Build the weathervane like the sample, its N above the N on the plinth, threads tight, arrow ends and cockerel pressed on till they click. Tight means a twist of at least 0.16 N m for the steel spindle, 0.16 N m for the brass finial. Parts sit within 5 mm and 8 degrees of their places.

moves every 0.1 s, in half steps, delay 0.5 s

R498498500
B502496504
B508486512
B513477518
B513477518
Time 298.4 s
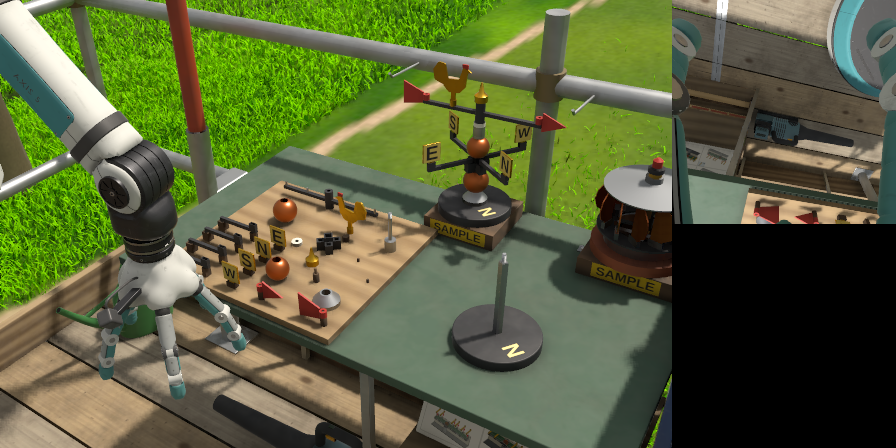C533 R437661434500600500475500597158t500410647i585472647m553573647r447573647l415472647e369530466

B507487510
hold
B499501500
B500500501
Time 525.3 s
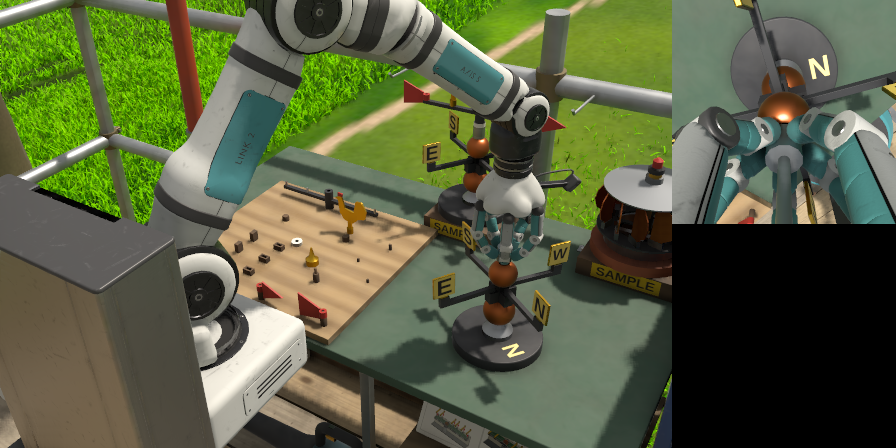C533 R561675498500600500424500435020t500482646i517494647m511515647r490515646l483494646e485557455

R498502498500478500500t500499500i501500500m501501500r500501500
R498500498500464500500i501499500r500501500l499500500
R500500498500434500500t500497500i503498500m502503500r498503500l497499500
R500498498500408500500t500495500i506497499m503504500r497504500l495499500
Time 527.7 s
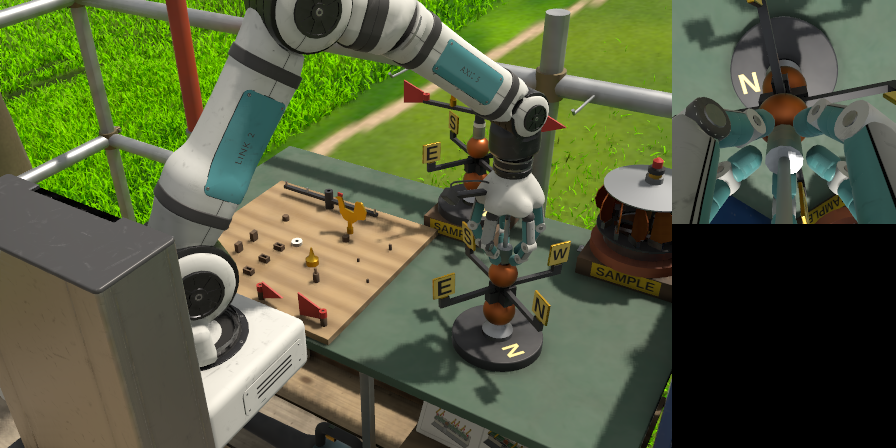C533 R561675498500600500563500577033t500475647i523493647m515520647r486519646l477492646e485557455

R500498498500394500500
R500500498500396500500
R498500498500396500500
R498500498500394500500
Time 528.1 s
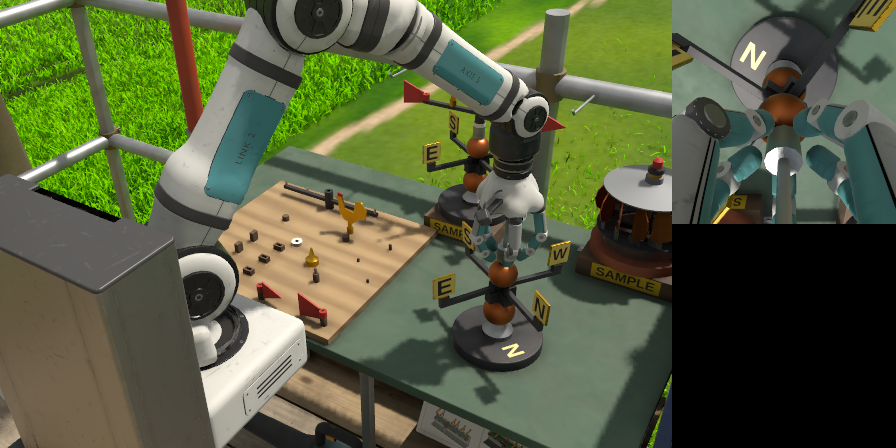C533 R561675498500600500479500598033t500475647i523493647m515520647r486519646l477492646e485557455

R498498498500394500500
R500498498502410500500
R500500498502430500500
R498500498500458500500
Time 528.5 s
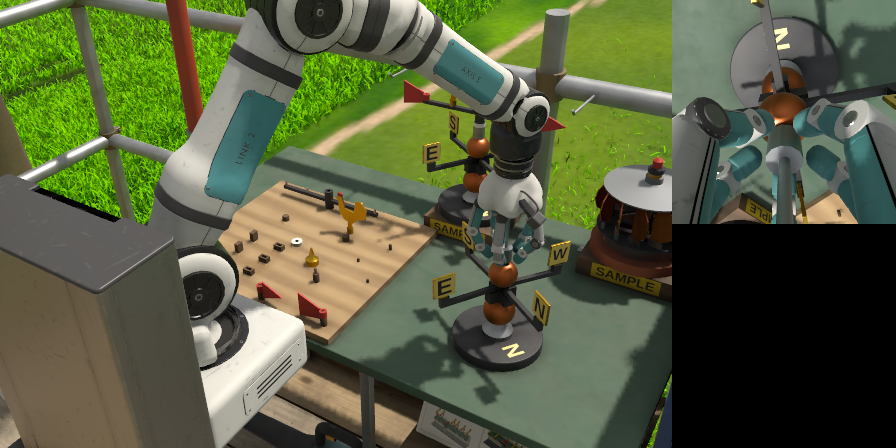C533 R561675498500600500416500554033t500475647i523493647m515520647r486519646l477492646e485557455

R498500498500484500500
hold
hold
Rt500501500i499500500m499499500
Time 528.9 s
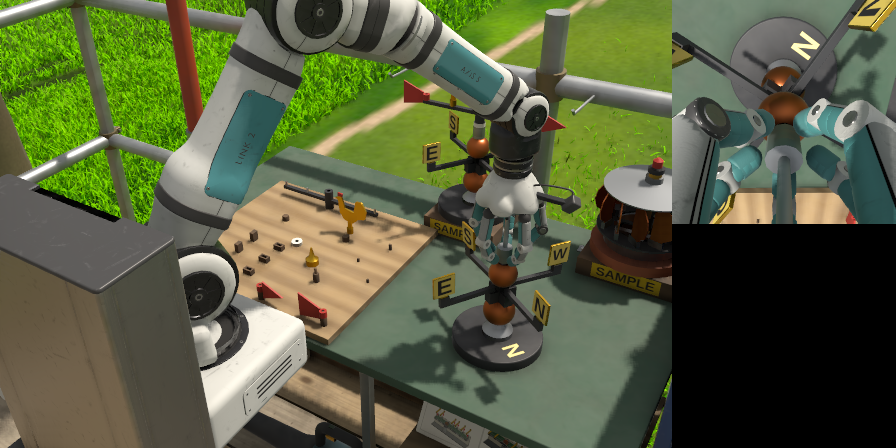C533 R561675498500600500401500485033t500475647i523493647m515520647r486519646l477492646e485557455

Rt500504500i496501500m497496500r502497500l504501500
Rt500505500i495502500m496495500r502496500
Rt500505500i495502500m496495499r502496500l505502500
Rt500505500i495502500m496495499r503496500l505502500
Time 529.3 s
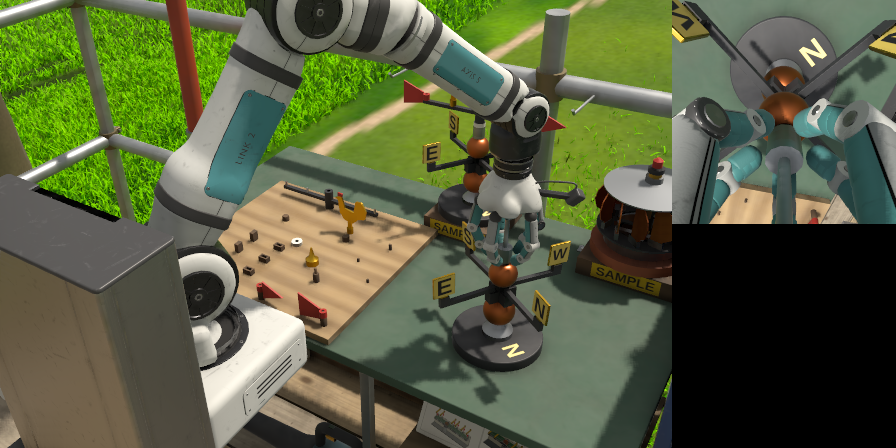C533 R561675498500600500404500473033t500475647i523493647m515520647r486519646l477492646e485557455

Ri495502500m499499500r503496500l505502500
Rt500500499i499500499r502498500l503501500
Rt500504497i494502496m496494496r503496497l505501497
Rt500507496i491503494m494491494r505494495l508502495
R500498498500516500500t500506498i492502496m495493496r504495496l506502496
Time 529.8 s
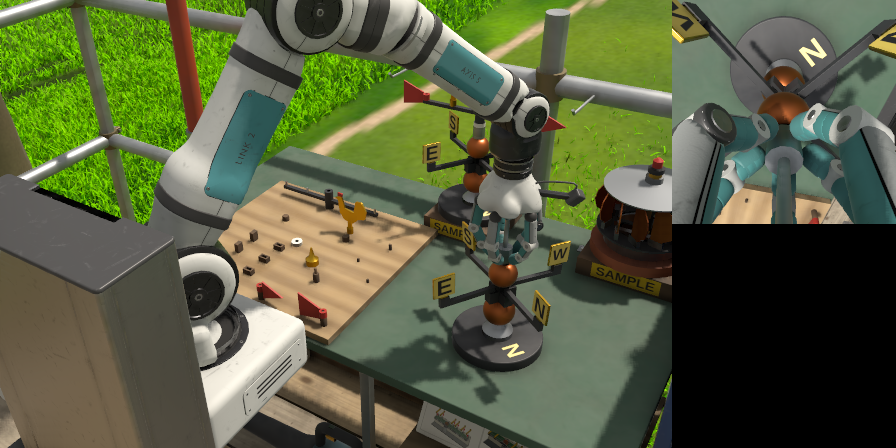C533 R561675498500600500404500473023t500480647i519494647m511516647r488516646l481494647e485557455

R500498498500540500500i493502497
R498498498500566500500
R498498498500590500500r503495497
R498498498500602500500t500505497i493503496l507501497
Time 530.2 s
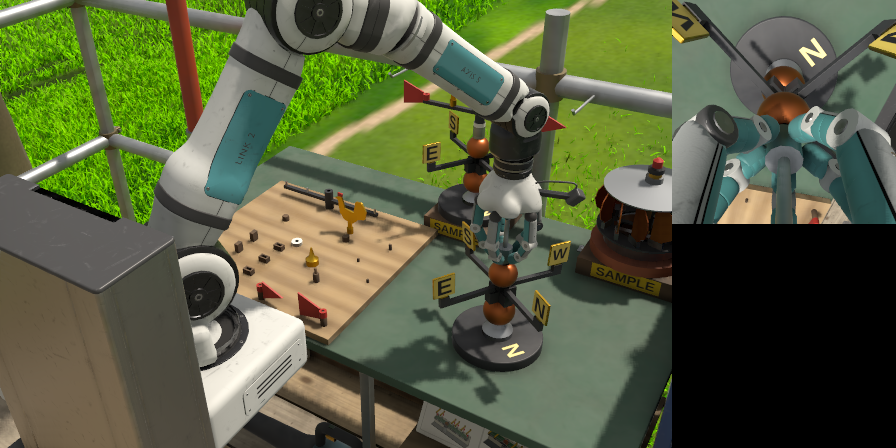C533 R561675498500600500404500473021t500481647i518494647m511515647r489515647l483494647e485557455

R500498498500606500500t500506497i492504496m494493496r504494497l508501496
R500498498500606500500t500507496i491504495m493492495r505493496l509501495
R498498498500606500500t500507497
R498498498500606500500
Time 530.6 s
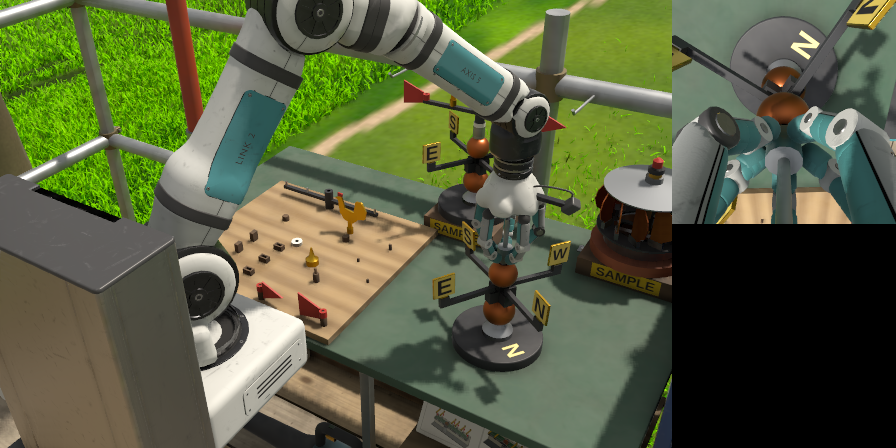C533 R561675498500600500402500519021t500482647i517494647m511515647r489515646l482495646e485557455

R500498498500606500500
R500498498500606500500
R500498498500606500500
R500498498500606500500
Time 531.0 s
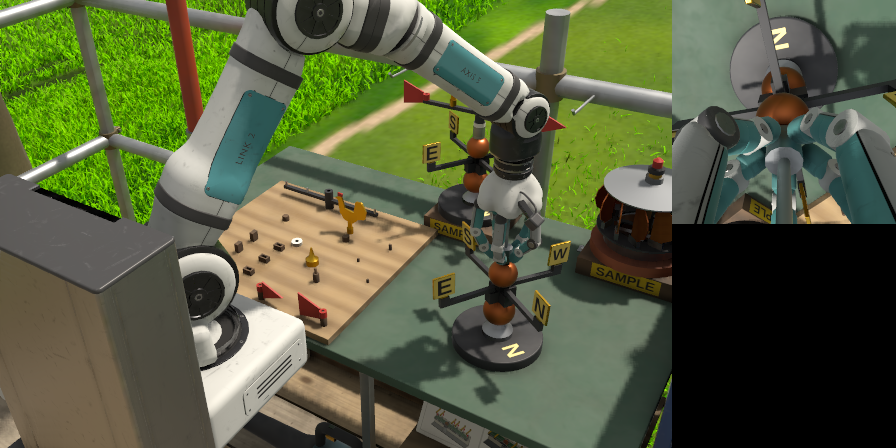C533 R561675498500600500437500578020t500482646i517495647m511515647r489515646l483495646e485557455

R500498498500606500500
R498498498500606500500
R498498498500606500500
R500498498500606500500
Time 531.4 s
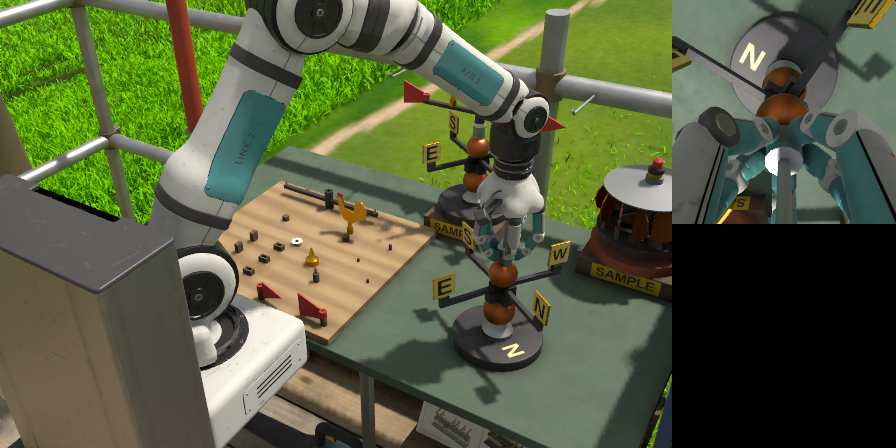C533 R561675498500600500521500598020t500482647i517495646m511515647r489515646l483495646e485557455

R500498498500606500500
R500498498500606500500
R500498498500606500500
R498498498500606500500
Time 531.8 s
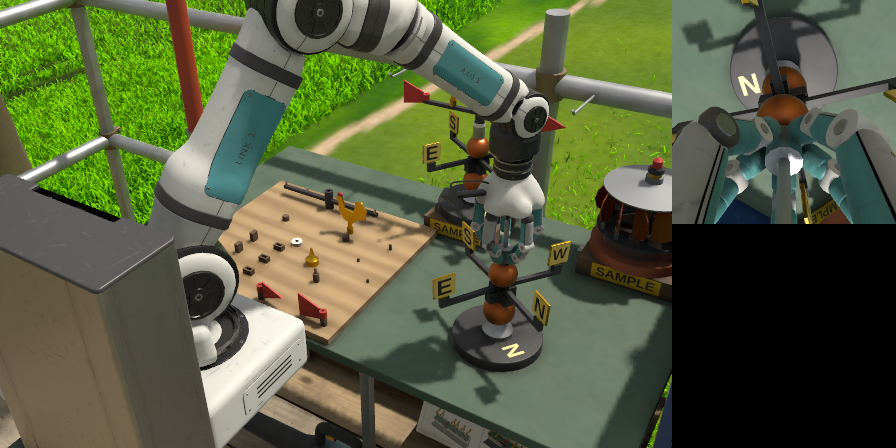C533 R561675498500600500585500553020t500482647i517495646m511515647r489515646l483495646e485557455

R498498498500604500500
R498498498500604500500
R497498496500606500500
R497498496500606500500r505492495l509501496
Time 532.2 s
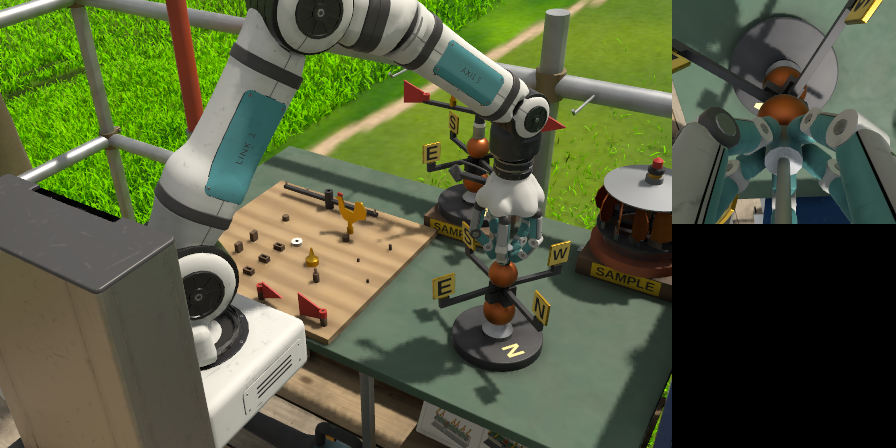C533 R561675498500600500597500476020t500482647i517495646m511515647r489515646l483495646e485557456

R498498498500606500500
R498498498500606500500
R498498498500606500500
R498498498500606500500
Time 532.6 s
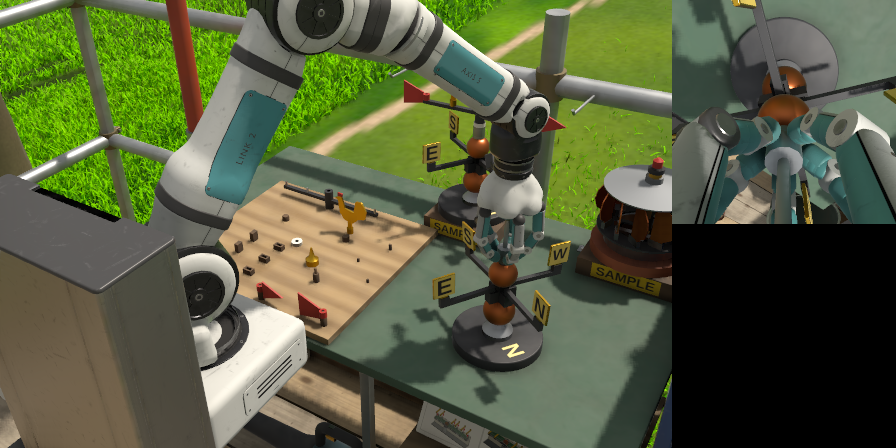C533 R561675498500600500552500414020t500482647i517495646m511515647r489515646l483495646e485557455

R498498498500596500500
R498498498498576500500
R498498498498552500500
R498498498500524500500i492504496
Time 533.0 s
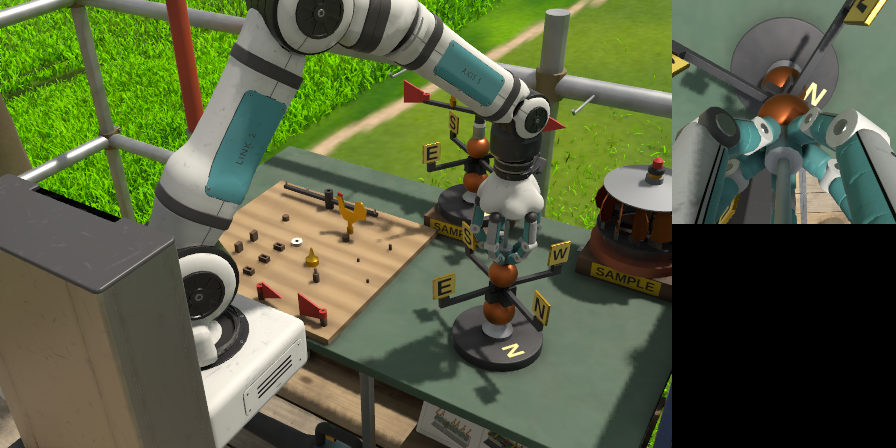C533 R561675498500600500485500401020t500482647i517495646m511515647r489514646l483494646e485557455

hold
hold
R498498498500496500500t500504498i495502498m496495497r503496498l505501498
R498498498500494500500t500501500i499500500m500499500r500499500l501500500
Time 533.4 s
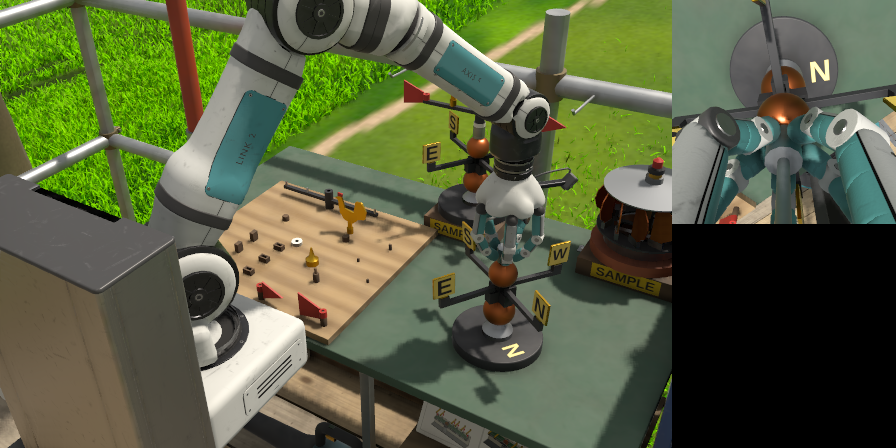C533 R561675498500600500428500430020t500482647i517495646m510515647r489514646l483494646e485557455

R498498498500492500500t500499500i501500500m500501500r500501500l499500500
R498498498500488500500m500501500r500501500
R500500498500478500500t500499499i501500499m501501499r500501499l499500499
R500500498500464500500r499501499
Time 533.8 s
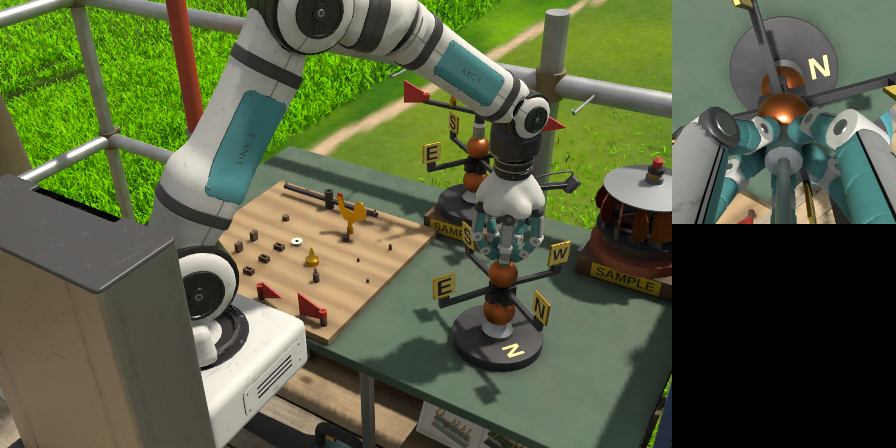C533 R561675498500600500425500434020t500482647i517495647m511515647r489514646l482494646e485557455

R498498498500436500500t500496500i504498500m503503500r497504500l496499500
R498498498500408500500t500495500m503504500r497505500l495499500
R500500498502396500500t500496500r498503500
R500500498502394500500t500499500i502499500l498499501
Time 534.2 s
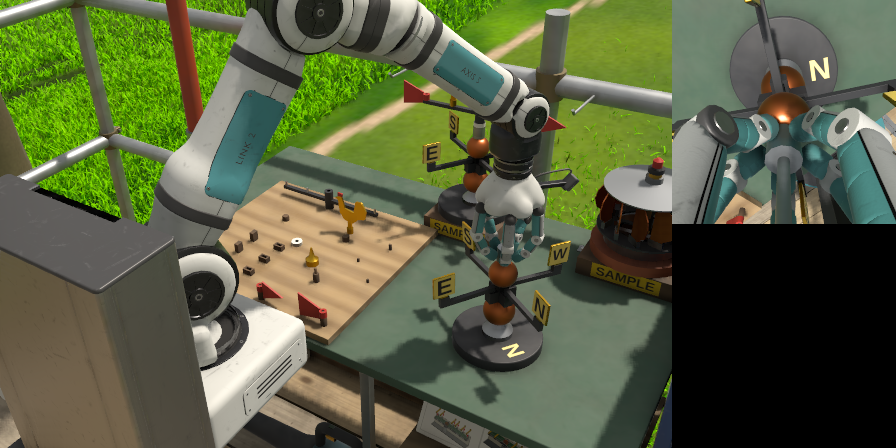C533 R561675498500600500430500428023t500480647i519494647m511516647r488515647l481494647e485557455

R498500498500394500500r500500501
R498498498500394500500
R500498498500396500500l501500500
R500498498500396500500
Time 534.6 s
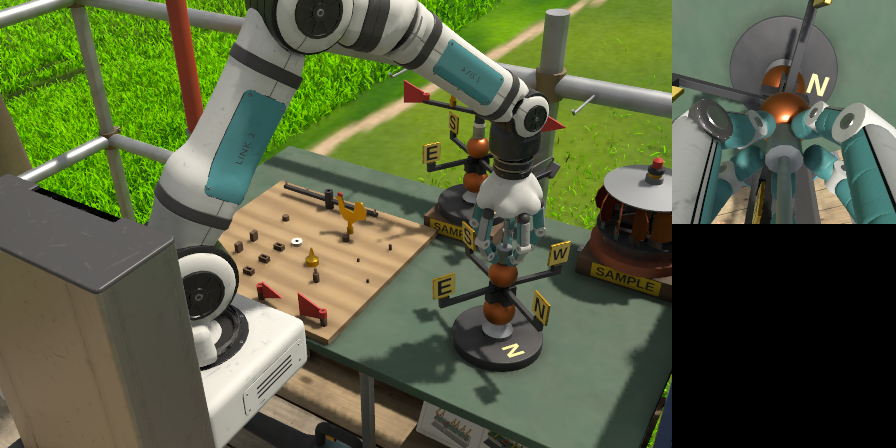C533 R561675498500600500477500403032t500476647i522493647m514519647r486519646l478493646e485557456

R498500498500394500500
R498500498500394500500
R500500498500394500500
R500500498500394500500
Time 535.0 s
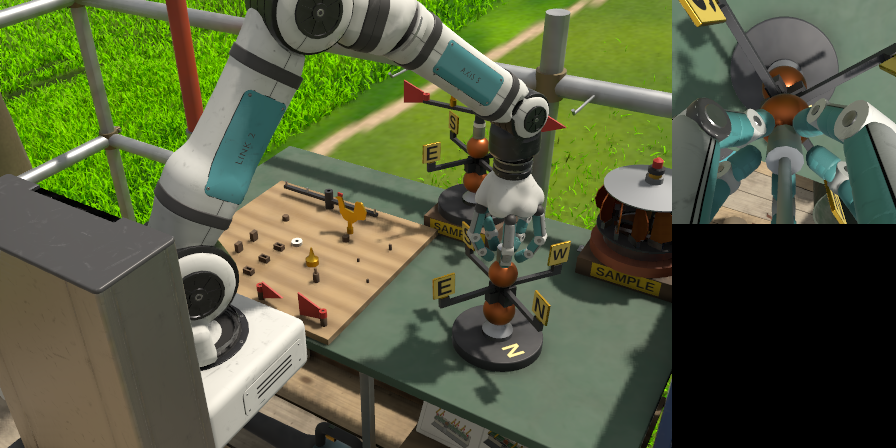C533 R561675498500600500562500421033t500476647i523492647m515520647r485520647l476492647e485557455

R500498498500394502500
R498498498500394502500
R498500498502394500500
R498500498502396500500
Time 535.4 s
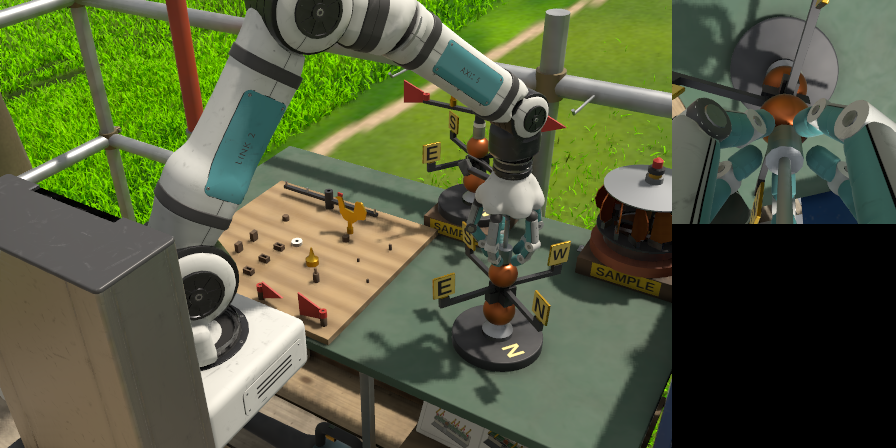C533 R561675498500600500599500489033t500476647i523492647m515520647r485520647l477492647e485557456

R500498498500396500500
R500498498500394500500
R498500498500394500500
R498500498500394500500
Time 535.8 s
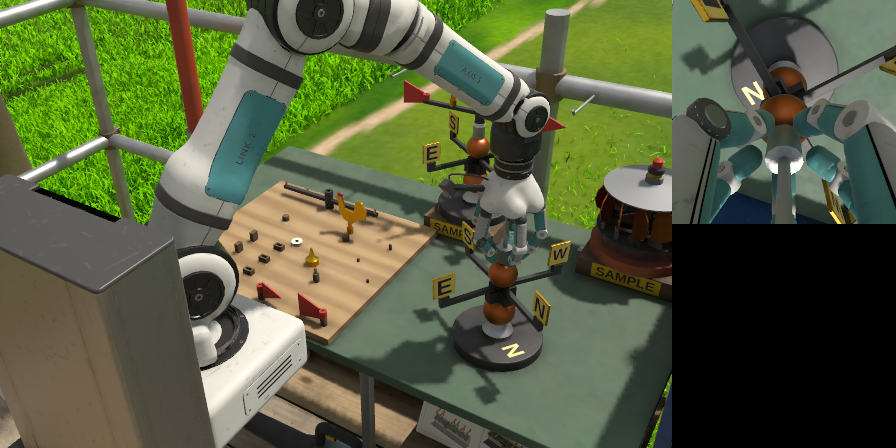C533 R561675498499600500583501555033t500476647i523492647m515520647r485520647l477492647e485557456

R500500498500394500500
R500498498502394500500
R498498498502394500500
R498500498500394498500
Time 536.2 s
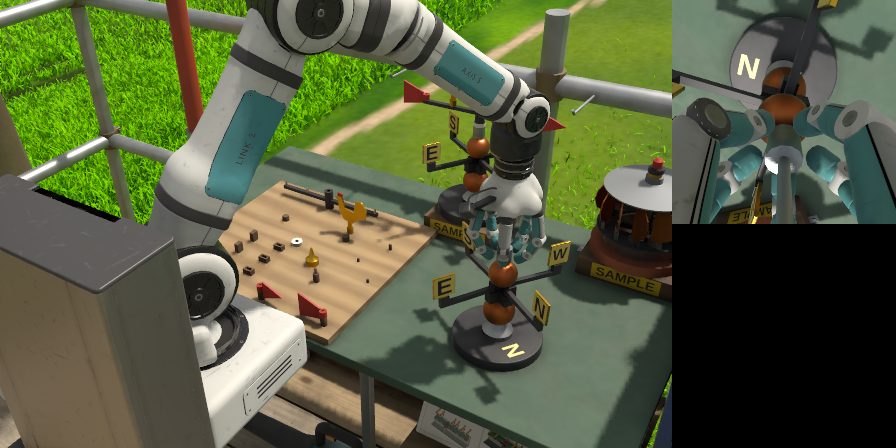C533 R561675498499600500509500600033t500476647i523492647m515520647r485520647l477492647e485557455

R500500498500394498500
R500498498500396500500
R498498498500396500500
R498500498500410500500
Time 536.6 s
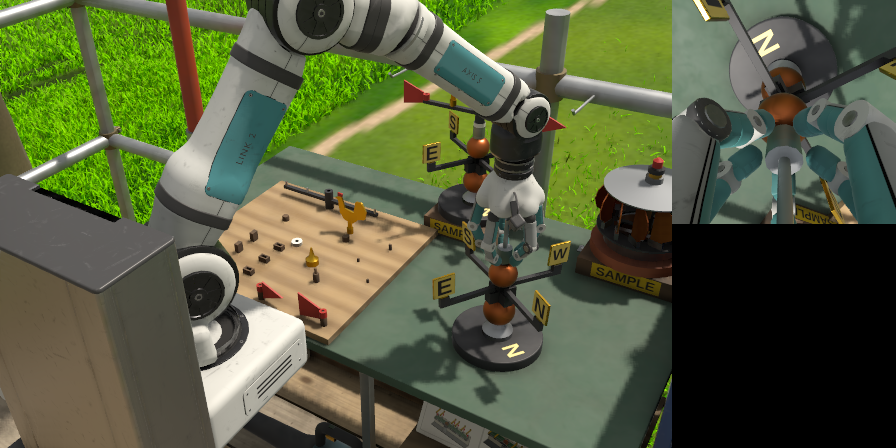C533 R561675498499600500435499576033t500476647i523492647m515520647r485520647l477492647e485557455

R498500498500430500500
R500500498500458500500
R500498498502484500500
hold
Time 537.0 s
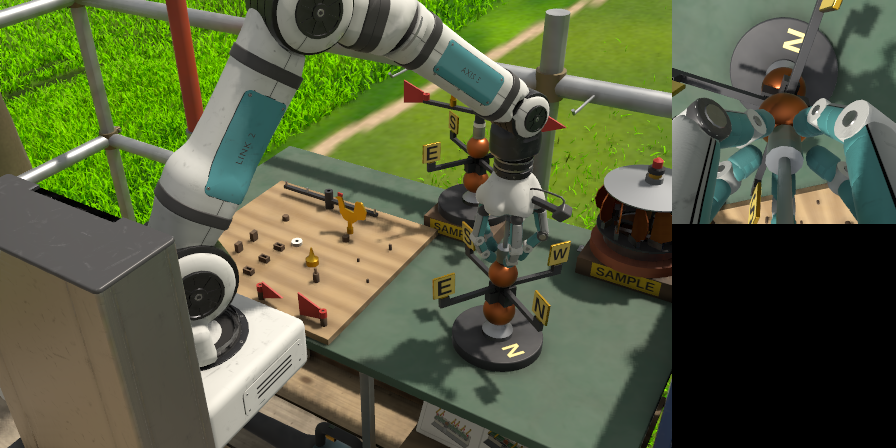C533 R561675498500600500402500517033t500476647i523492647m515520647r485520647l477492647e485557456

R497500496500500500500
R498500498t500501500i499500500r501499500l501501500
Rt500505500i496501500m498497500r503496500l505502500
Rt500506500i495502500m497496500r504495500l506502500
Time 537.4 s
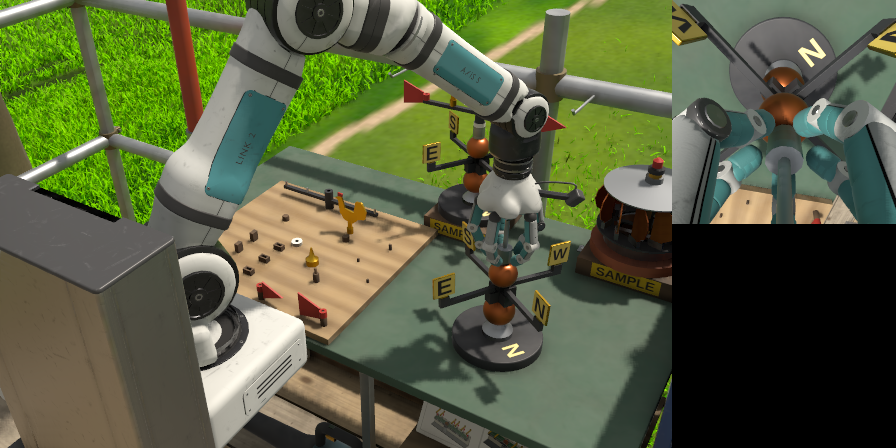C533 R561675498500600500404500473033t500476647i523492647m515520647r485520647l477492647e485557456

Rt500506500i495502500m497496500r504495500l506502500
Rt500506500i495502500m497496500r504495500l506502500
Rt500500499i495502500m497496500r501499499l502500499
Rt500502499i498501499m499499500r502497499l503501499
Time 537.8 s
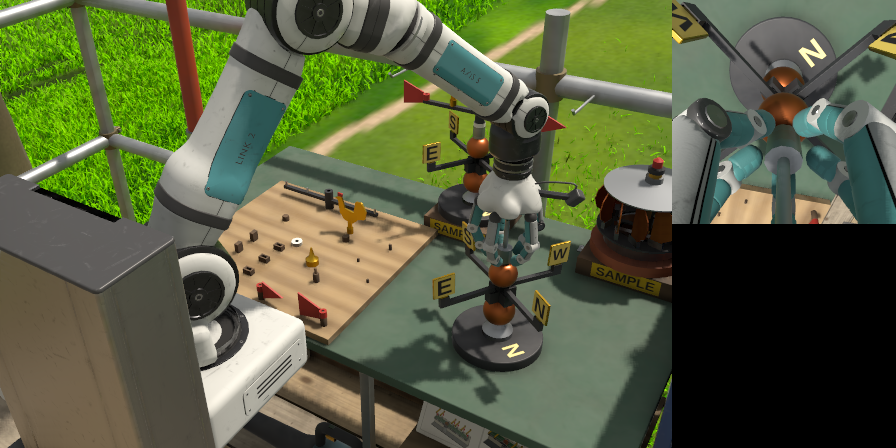C533 R561675498500600500404500473031t500477647i522493647m514520647r486519647l478493647e485557456

Rt500506497i494502496m497496497r505493496l507502496
Rt500508497i492502495m496494496r506492495l510503495
R500500498500516500500i493502496m496495496
R497500496500540500500m496495497r505493496l508503496
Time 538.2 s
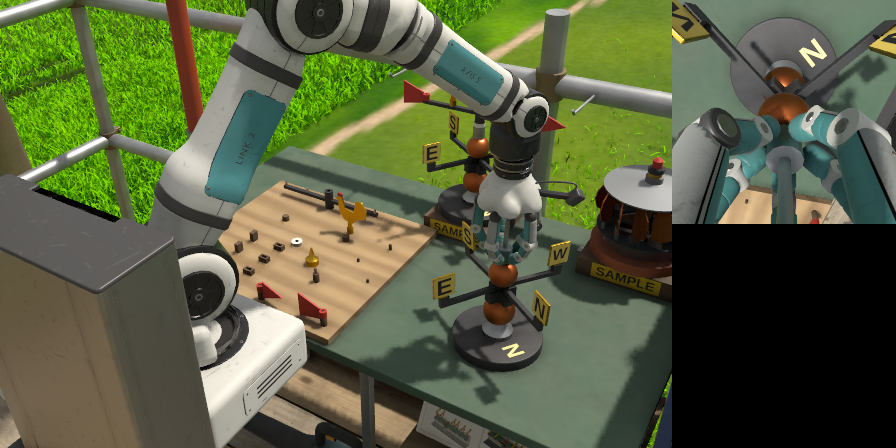C533 R561675498500600500404500473022t500482648i518494648m512516647r489515648l483495648e485557456

R497498496500568500500l508502496
R497498496500590500500l509502496
R498500498500602500500t500508496i492503496m495494496r506492495l510502495
R498500498500606500500i491503496m494494496r506491495l511502495
R498498498500606500500i491504495m494493495r506490494l511502494
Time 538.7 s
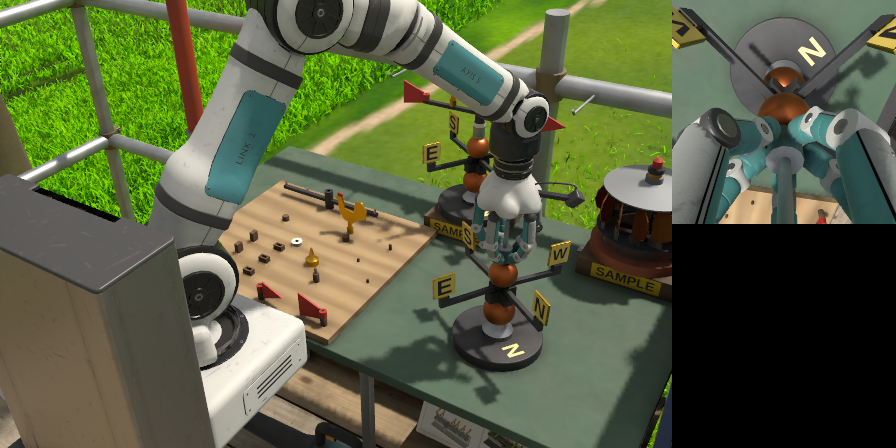C533 R561675498500600500401500487021t500482647i517494647m511515646r490515647l483495647e485557456

R498498498500606500500t500508496
R498500498500606500500m494493496
R498498498500606500500
R498498498500606500500
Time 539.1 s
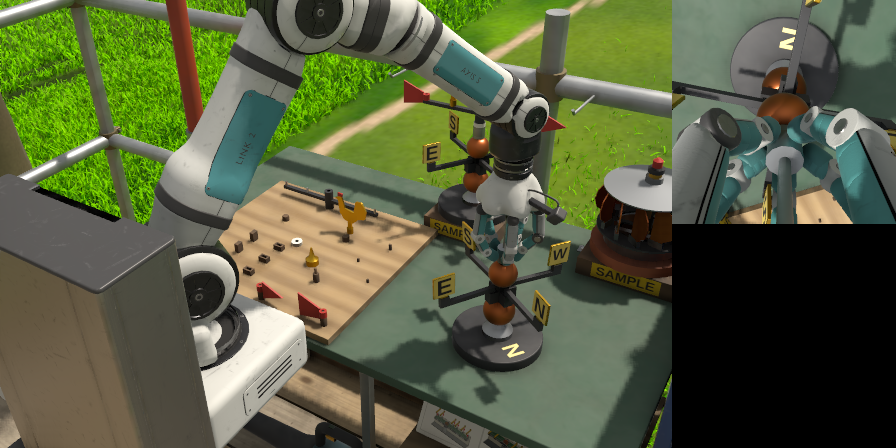C533 R561675498500600500412500547020t500482647i517494647m511515646r490515647l483495647e485557455

R498498498500606500500
R498498498500606500500
R498498498500606500500
R498498498500606500500
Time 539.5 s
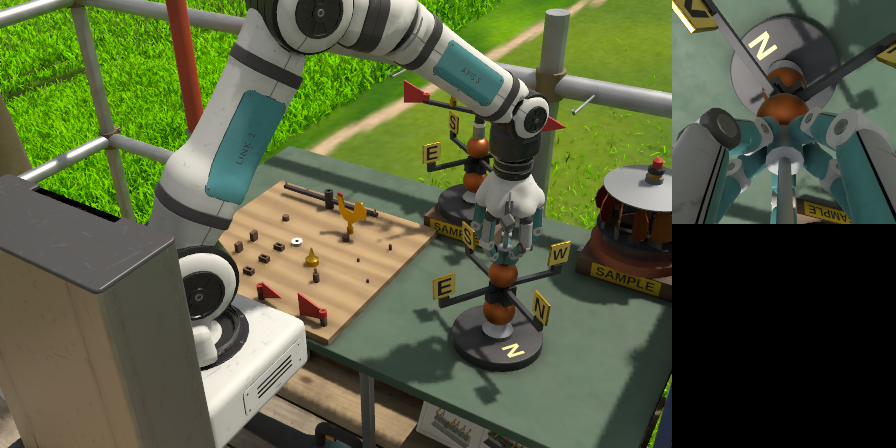C533 R561675498500600500482500598020t500482647i517495647m511515646r489514647l483495647e485557455

R498498498500606500500
R498498498502606500500i490502495l511502495
R500498498502606500500
R500498498500606500500
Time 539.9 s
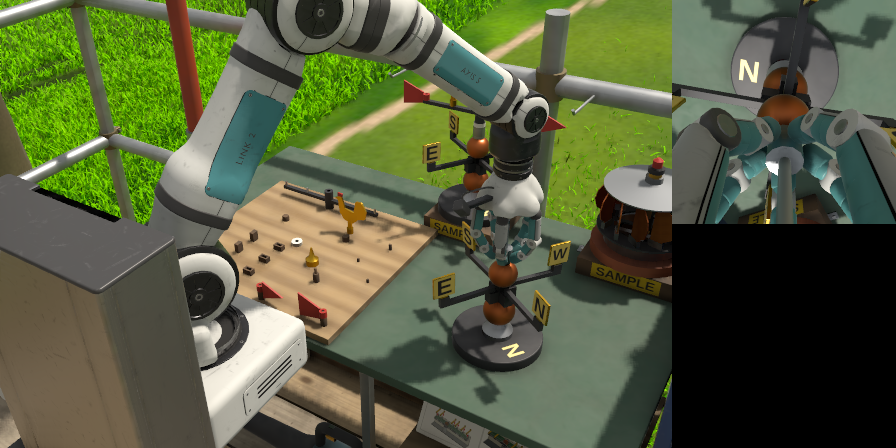C533 R561675497500600500558500582020t500482647i517495647m511515646r489514647l483495647e485557456

R500500498500606500500
R500500498500604500500
R500498498500606500500
R500498498500606500500
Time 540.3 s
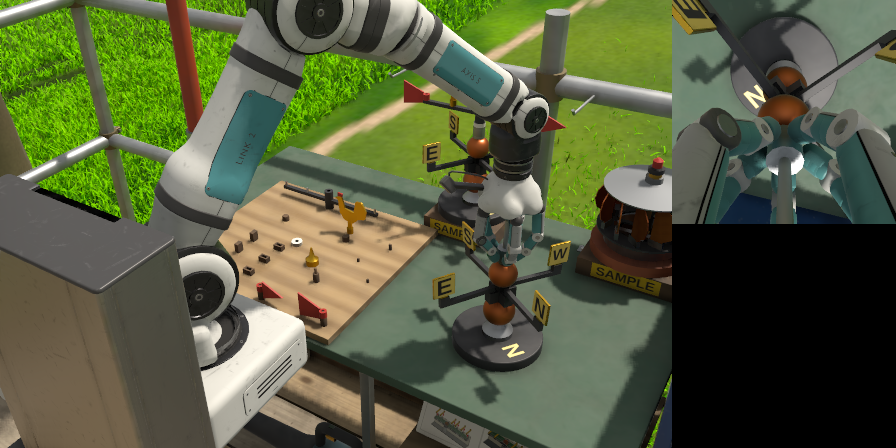C533 R561675497500600500597500526020t500482647i517494647m511515646r489514647l483495647e485557455

R500500498500606500500
R500500498500606500500
R500498498500606500500
R500498498500606498500m493494496
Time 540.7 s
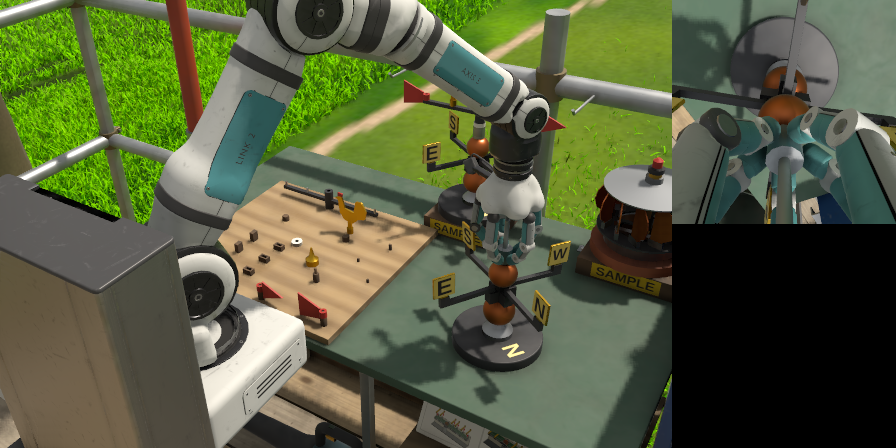C533 R561675498500600500581500441020t500482647i517494647m511515646r489514647l483495647e485557456

R500498498500606498500
R500498498500606500500
R500500498500596500500
R500500498500576500500
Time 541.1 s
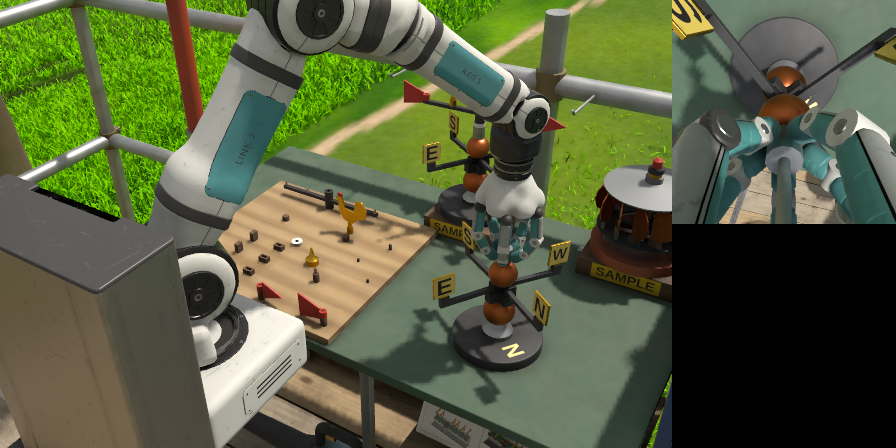C533 R561675498499600500514500401020t500482647i517494647m511515646r489514647l483495647e485557456

R498498498500550500500
R497498496500524500500i492502496m495494496r506492495l510501495
Rt500506497i494502497m495496497r505494497l509501496
hold
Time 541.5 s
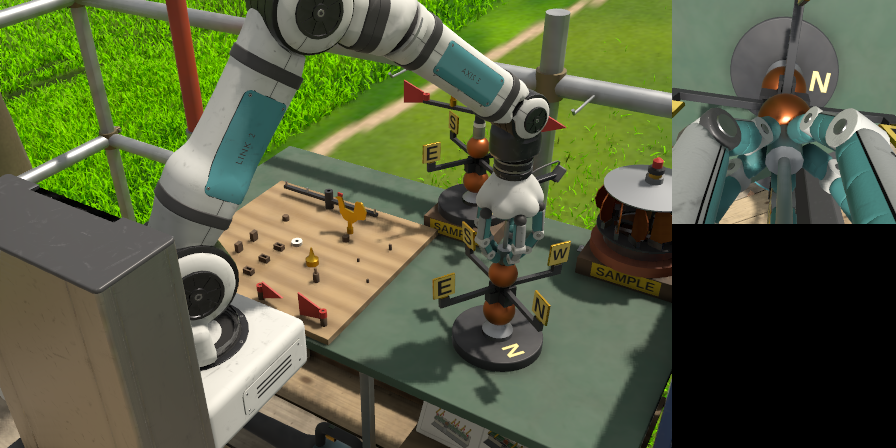C533 R561676498500600500448500415020t500482647i517494647m511515646r489514647l483495647e485557456

Rt500507497i493502497m495495497r506493496
R500500498500498500500t500504498i496501498m497497498r503496497l505501497
R500500498500494500500t500501500i499500500m500499500r500499500l501500500
R500500498500492500500t500499500i501500500m500501500r500501500l499500500
